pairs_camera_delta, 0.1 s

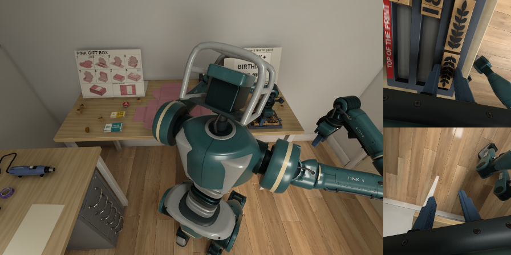R 559 61 838, 1 68 73, -85 39 -35, 42. L 390 -35 1082, 0 69 73, 3 73 -69, 25. Base. Camera 801, -1 -69 -72

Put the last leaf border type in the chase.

R: position x=+0 y=+0 z=+0 | L: position x=+2 y=+3 z=+3 grip=-6 | base forward=+0 left=+0 turn_left=+0.0
